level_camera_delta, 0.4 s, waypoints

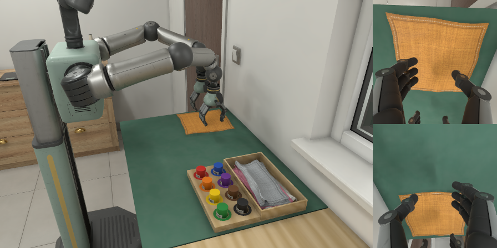R 116 631 1256, 0 100 0, -97 0 -24, 70, tips 0 -45 145, 23 43 147, 0 43 147, -23 43 147. L 75 633 1426, 1 100 0, 97 -1 23, 70, tips 0 45 145, 23 -43 147, 0 -43 147, -23 -43 146. Base. Camera 721, -1 46 89, 100 2 0

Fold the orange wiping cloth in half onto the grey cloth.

R487547572500503502506t500497500i500503500m500503500r500503500 L489546579500501502505t500503500i500498500m500498500r500497500 B500500500
